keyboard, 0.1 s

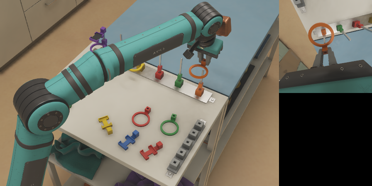R 226 903 969, 14 97 22, -85 0 53, 16. Camera 1089, -1 74 67, 100 1 0

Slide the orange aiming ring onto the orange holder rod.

> f6 w1 x6
